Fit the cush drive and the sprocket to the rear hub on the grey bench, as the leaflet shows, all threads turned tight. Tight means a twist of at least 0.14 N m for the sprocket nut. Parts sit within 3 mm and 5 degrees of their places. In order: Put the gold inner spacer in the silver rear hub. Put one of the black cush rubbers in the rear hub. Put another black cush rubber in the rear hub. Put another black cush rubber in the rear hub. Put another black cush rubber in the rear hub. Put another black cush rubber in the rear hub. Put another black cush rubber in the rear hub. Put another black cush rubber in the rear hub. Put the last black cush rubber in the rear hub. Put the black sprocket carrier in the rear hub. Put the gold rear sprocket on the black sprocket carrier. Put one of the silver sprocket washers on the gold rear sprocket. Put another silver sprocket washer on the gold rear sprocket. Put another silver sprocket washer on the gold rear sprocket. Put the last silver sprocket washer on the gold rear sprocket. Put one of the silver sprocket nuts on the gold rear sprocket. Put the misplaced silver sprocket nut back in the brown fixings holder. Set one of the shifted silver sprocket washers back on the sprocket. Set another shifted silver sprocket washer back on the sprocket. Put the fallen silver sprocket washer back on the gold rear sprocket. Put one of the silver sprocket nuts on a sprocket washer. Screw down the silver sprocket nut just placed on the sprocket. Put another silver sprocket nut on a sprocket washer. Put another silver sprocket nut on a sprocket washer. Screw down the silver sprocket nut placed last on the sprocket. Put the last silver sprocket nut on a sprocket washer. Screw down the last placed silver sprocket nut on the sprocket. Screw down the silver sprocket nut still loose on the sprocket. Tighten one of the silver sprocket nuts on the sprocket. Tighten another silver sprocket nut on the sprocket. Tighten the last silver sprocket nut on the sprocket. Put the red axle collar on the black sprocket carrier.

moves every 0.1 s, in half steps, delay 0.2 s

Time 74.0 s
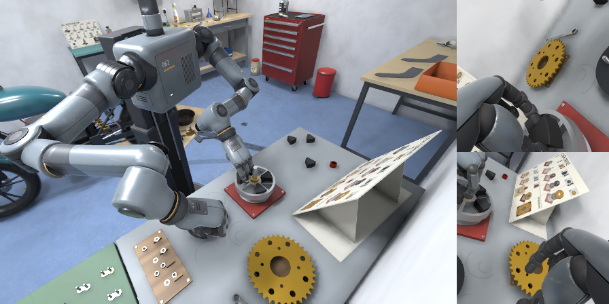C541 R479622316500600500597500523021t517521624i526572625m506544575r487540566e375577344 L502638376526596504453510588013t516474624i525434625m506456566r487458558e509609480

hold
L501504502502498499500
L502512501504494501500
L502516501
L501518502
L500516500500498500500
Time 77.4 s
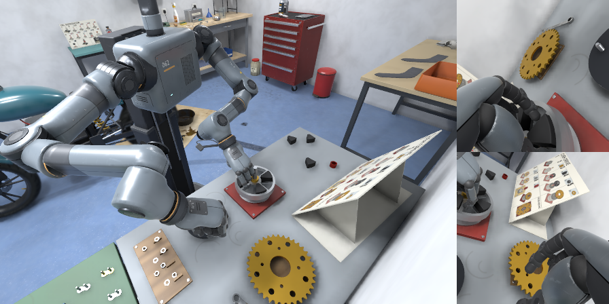C541 R479622316500600500597500523021t517521624i526572625m506544575r487540566e375577344 L502646377526596506450508586022t517480624i526427625m506456574r487460567e507610480

L501482502498502501500
L495486503498504501500
L491492504
L493496504500502500500
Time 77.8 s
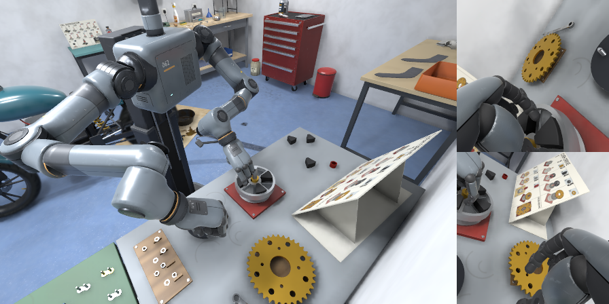C541 R479622316500600500597500523021t517521624i526572625m506544575r487540566e375577344 L502642377526597505452508587022t517480624i526427625m506456574r487460567e508609480

hold
hold
hold
L500500500t500495500i500504500
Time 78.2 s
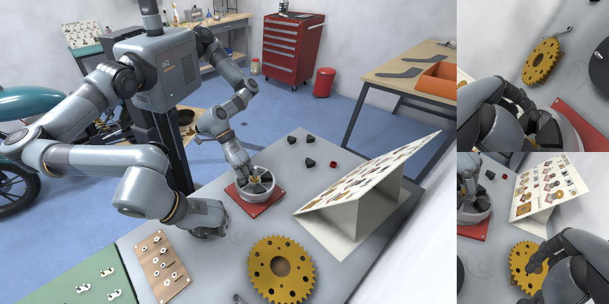C541 R479622316500600500597500523021t517521624i526572625m506544575r487540566e375577344 L501641377525597504454508588022t517480624i526427625m506456574r487460567e508609481

hold
Lt500495500
Lt500496500i500504500
Lt500496500i500504500
Lt500496500
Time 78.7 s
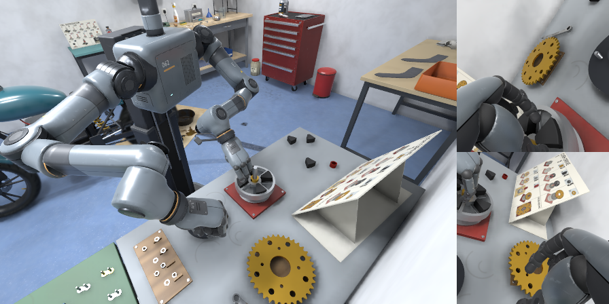C541 R479622316500600500597500523021t517521624i526572625m506544575r487540566e375577344 L501641377525597504454508588016t517476624i526431625m506456574r487460567e508609481

Lt500496500i500504500
Lt500496500i500504500
Lt500496500i500504500
Lt500496500i500504500
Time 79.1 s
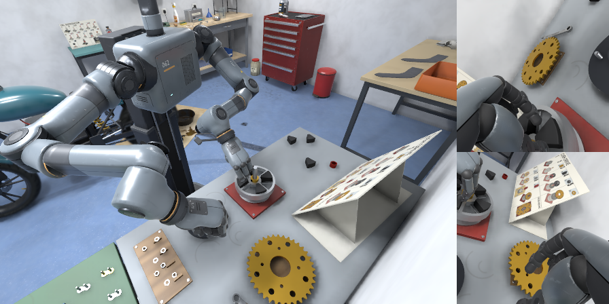C541 R479622316500600500597500523021t517521624i526572625m506544575r487540566e375577344 L501641377525597504454508588008t517471624i525436625m506456574r487460567e508609481

Lt500496500i500504500
Lt500496500i500504500
Lt500496500i500504500
Lt500498499i500502499
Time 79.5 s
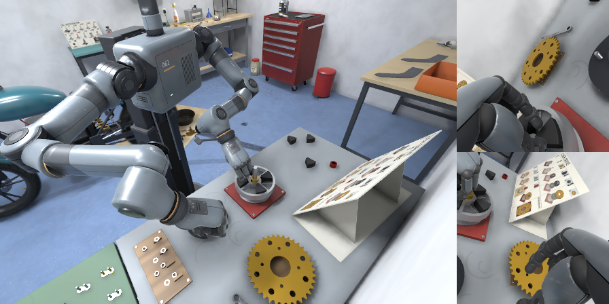C541 R479622316500600500597500523021t517521624i526572625m506544575r487540566e375577344 L501641377525597504454508588002t517467624i525440625m506456574r487460567e508609481

Lt500494498i499506498m500500498r500499498
Lt500499500i500501500m500500501r500499500
Lt500497499i500503499m500500499r500500499
Lt500496499i500503499m500500497r500500497
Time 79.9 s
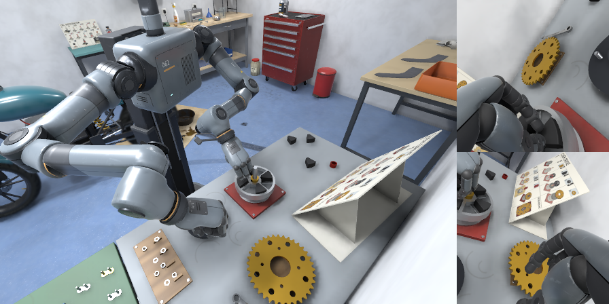C541 R479622316500600500597500523021t517521624i526572625m506544575r487540566e375577344 L501641377525597504454508588000t517462623i524445623m506456574r487460566e508609481

Lr500500497
Lm500500497r500500497
Lm500500497r500500497
Lt500501501i500499501m500500497
Lr500499498
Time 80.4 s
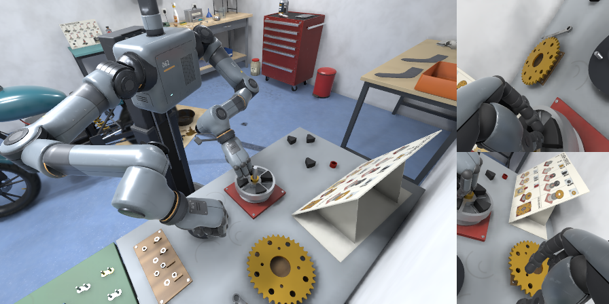C541 R479622316500600500597500523021t517521624i526572625m506544575r487540566e375577344 L501641377525597504454508588000t517459622i524447623m506456571r487459563e508609481

Lt500504501i500497501m500500506r500500506
Lt500503501i500498501m500500506r500500506
Lm500500506r500501505
hold
L500502500
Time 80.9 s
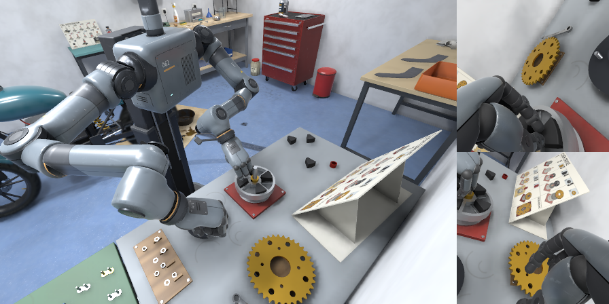C541 R479622316500600500597500523021t517521624i526572625m506544575r487540566e375577344 L501641377525597504454508588000t517462623i524444624m506457573r487459565e508609481

L500506500
L500510500
L500510500
L498508501
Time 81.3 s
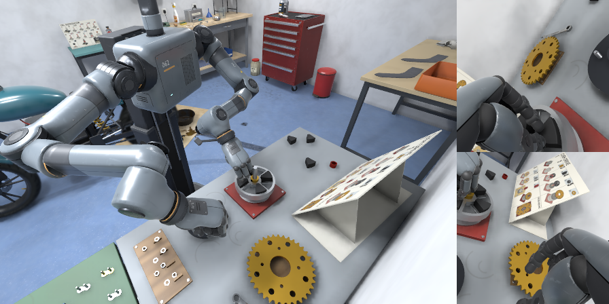C541 R479622316500600500597500523021t517521624i526572625m506544575r487540566e375577344 L501642377526597505454508588000t517463624i524444625m506456575r487460566e508610481

L498510501
L500508500
hold
hold
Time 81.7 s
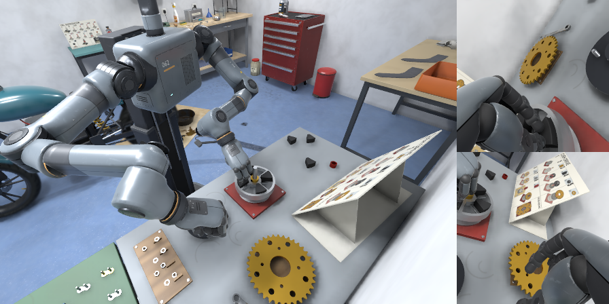C541 R479622316500600500597500523021t517521624i526572625m506544575r487540566e375577344 L501644377526597504454509588000t517463624i524444625m506456575r487460566e508610481

L501494502t500503500i500497500
L501486502t500508500i501490500
L501486502t500513500i501485500
Lt500516500i501484500
L500498500
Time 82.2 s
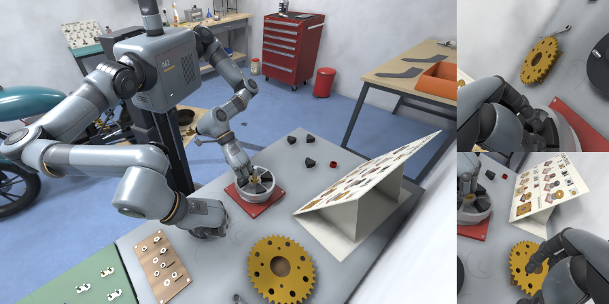C541 R479622316500600500597500523021t517521624i526572625m506544575r487540566e375577344 L501642377525597504454508588000t517466624i525442625m506456575r487460566e508610481

hold
hold
hold
L500474500t500503500i500497500
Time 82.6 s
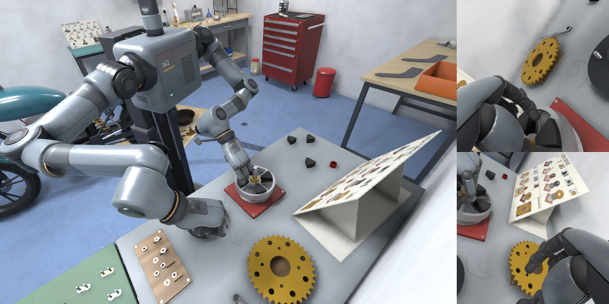C541 R479622316500600500597500523021t517521624i526572625m506544575r487540566e375577344 L501642377525597504454508588023t517481624i526426625m506456575r487460566e508610481

L502448501t500503500
L506426509500502500500e519476495
L515420519501508502500
L535446545501520504500
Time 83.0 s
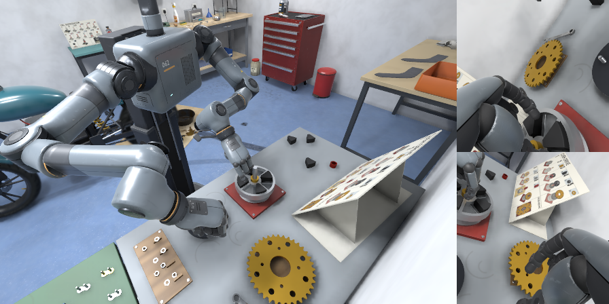C541 R479622316500600500597500523021t517521624i526572625m506544575r487540566e375577344 L501636377526597504454508588027t517483624i526424625m506456575r487460566e509609480

L553486569504530507500
L565510580502534508500
L567522582502534508500
L563528581503534510500
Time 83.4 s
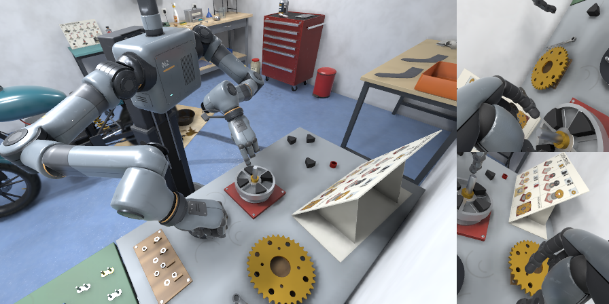C541 R478622315500600500597499523021t517521624i526572625m506544575r487540566e375577344 L507625386523597502466506594028t517484624i526423625m506456575r487460566e516605491

L563528581504536509500
L564528578504536507500
L564528578502534508500
L567528580502534508500
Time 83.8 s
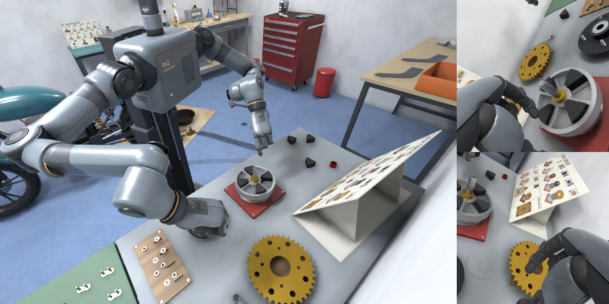C541 R479622316500600500597500523021t517521624i526572625m506544575r487540566e375577344 L522630404517599498492503600028t517484624i526423625m506456575r487460566e519601517

L565528580504536507500
L565528580504536509500
L564528578504534509500
L564528578504534507500
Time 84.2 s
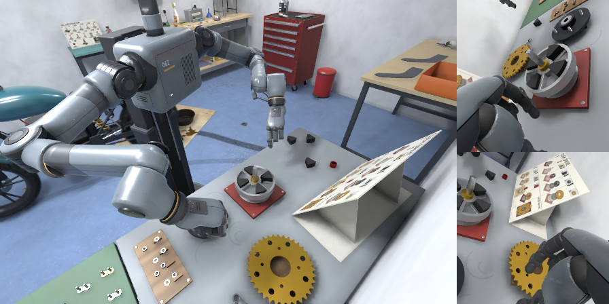C541 R479622316500600500597500523021t517521624i526572625m506544575r487540566e375577344 L537637424510599496523501597028t517484624i526423625m506456575r487460566e519588536

L564528578504536507500
L564526578503538510500
L562528577503536510500
L556536570504532507500
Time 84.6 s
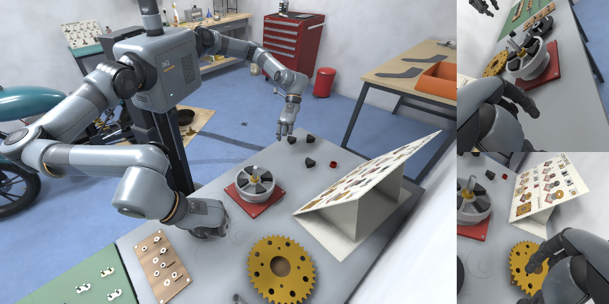C541 R479622316500600500597500523021t517521624i526572625m506544575r487540566e375577344 L549642439504600497544501590028t517484624i526423625m506456575r487460566e519586538

L546544558503528505500
L528546536503518503500
L512540515
L503524503
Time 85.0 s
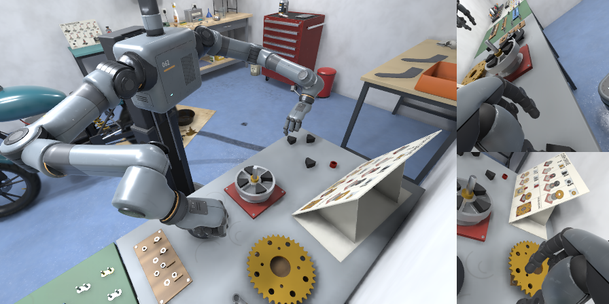C541 R479622316500600500597500523021t517521624i526572625m506544575r487540566e375577344 L561650454497600497564504577028t517484624i526423625m506456575r487460566e521587534

hold
L498500501
hold
L500502500t500497500i500502500
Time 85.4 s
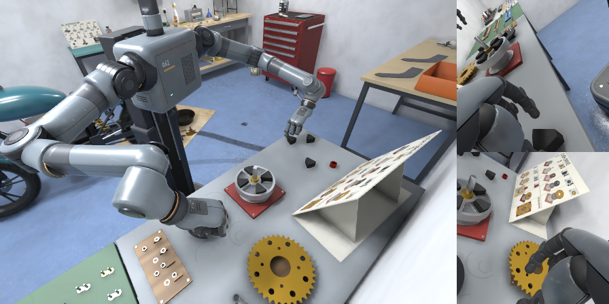C541 R479622316500600500597500523021t517521624i526572625m506544575r487540566e375577344 L563655456497600498566504575028t517484624i526423625m506456575r487460566e521590531

L501510496t501495500i500503500m500500499
L502520493t501492499i500506499m500500497r500500497
L503522495t500499500i500501500m500499500r500500501
L499520498t500502500m500500501r500500501
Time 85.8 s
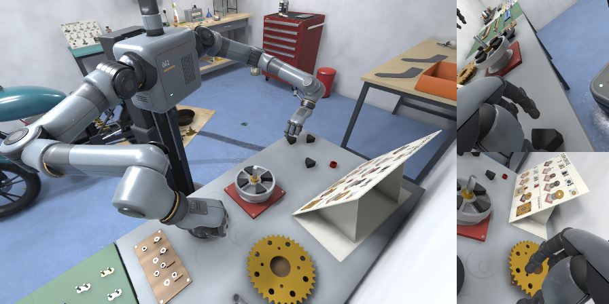C541 R479622316500600500597500523021t517521624i526572625m506544575r487540566e375577344 L563656456497600498566503575025t517482624i526424625m506456575r487460566e521590531

L500512500
L501504502
hold
hold
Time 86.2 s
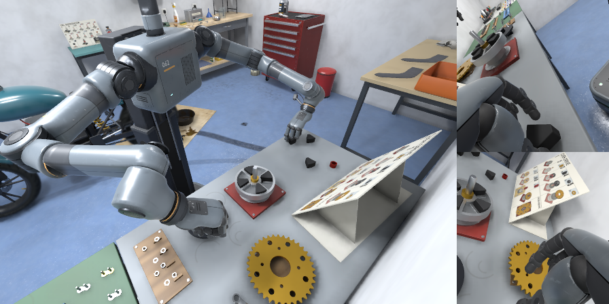C541 R479622316500600500597500523021t517521624i526572625m506544575r487540566e375577344 L563661455497600498566503575024t517481624i526426625m506456575r487460567e521592529

Lt500497500i500502500
Lt500495500i500504500
hold
Lt500495500i500504500
Lt500496500i500504500
Lt500496500i500504500
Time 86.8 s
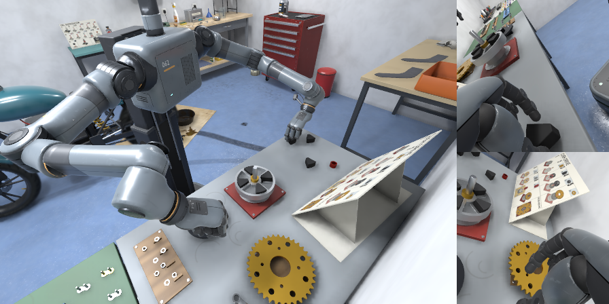C541 R479622316500600500597500523021t517521624i526572625m506544575r487540566e375577344 L563661456497600498566503575019t517478624i526429625m506456575r487460567e521592529

Lt500496500i500504500
Lt500500499i500500501
Lt500496499i500504499m500500499r500500498
Lt500497499i500503499m500500497r500500497
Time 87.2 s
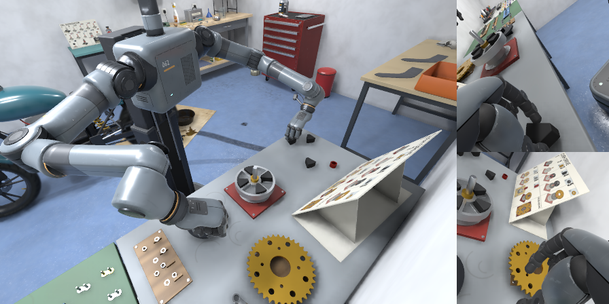C541 R479622316500600500597500523021t517521624i526572625m506544575r487540566e375577344 L563661456497600498566503575014t517474624i525432625m506456575r487460567e521592529

Lt500496500i499505499
Lm500500497r500500497
Lt501496499m500500497
Lt501495499m500500497r500499498
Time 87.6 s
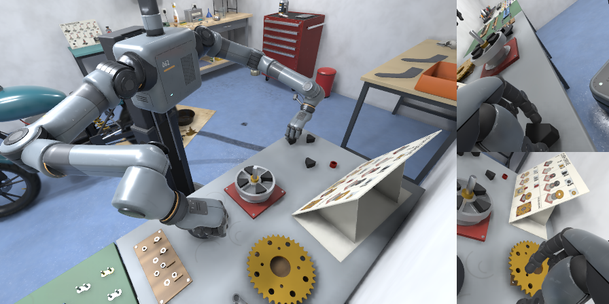C541 R479622316500600500597500523021t517521624i526572625m506544575r487540566e375577344 L563661456497600498566503575013t517474623i525433625m506456573r487460564e521592529

Lr500499498
Li500505499
Lm500500499
L499488498500498500500t501495499
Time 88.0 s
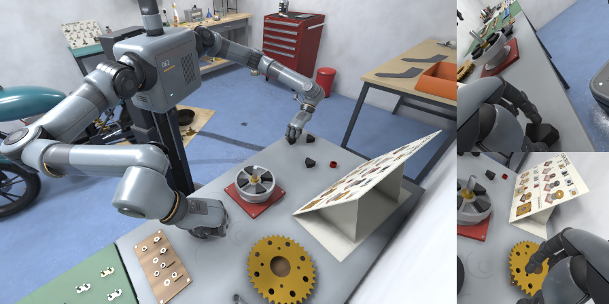C541 R479622316500600500597500523021t517521624i526572625m506544575r487540566e375577344 L563661456497600498566503575012t517473623i525433625m506456569r487459562e521592529

L497464495500494500500m500500499r500500499
L490450486500486500500e499476527
L478452473498474501500m500500499e496478532
L471462462498466501500t501494499
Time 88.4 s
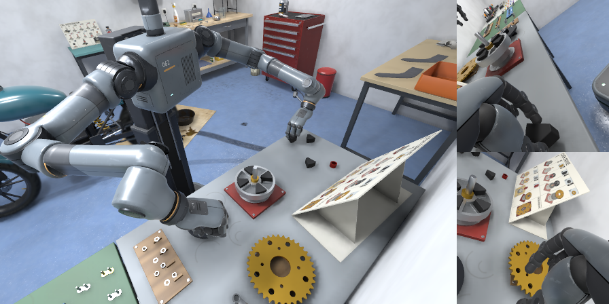C541 R479622316500600500597500523021t517521624i526572625m506544575r487540566e375577344 L563655454497600498564503577012t517473623i525433625m506456568r487459561e521591531

L468474459500462500500
L469484461500462500500t501493499i499507498m500500499r500499499
L471486460498462501500
L471486460498464501500m500499498
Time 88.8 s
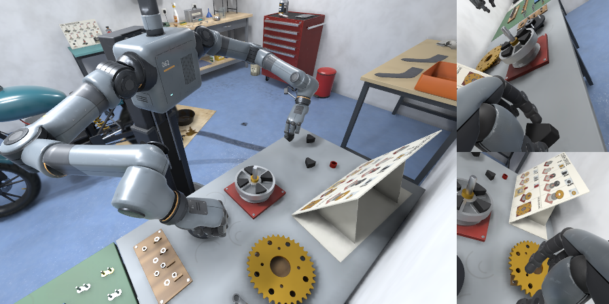C541 R479622316500600500597500523021t517521624i526572625m506544575r487540566e375577344 L557648446498600498542503591012t517473623i525433625m506456567r487459560e519587537

L470486458500464500500r500500499
L470486458500462500500
L468486459498462501500
L468486459498462501500
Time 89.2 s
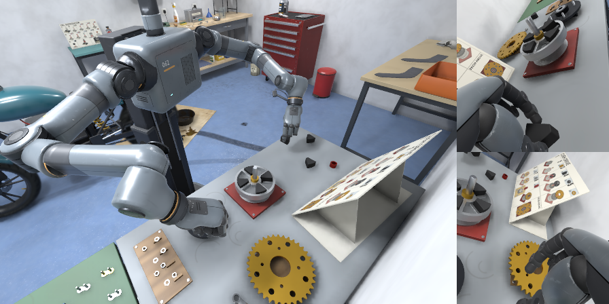C541 R479622316500600500597500523021t517521624i526572625m506544575r487540566e375577344 L551645437499600497515503599012t516473624i525434625m506455566r487458559e518586540

L468486459498462501500
L470484458500462500500
L470484458500462500500
L470484458500462500500
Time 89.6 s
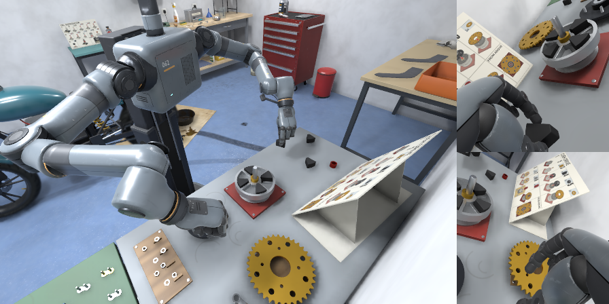C541 R479622316500600500597500523021t517521624i526572625m506544575r487540566e375577344 L544642428500600496486504599012t516473624i525434625m506455565r487458559e517590540

L471486460500462500500
L470484458498462501500
L470484458498462499500
L470486458499462498500
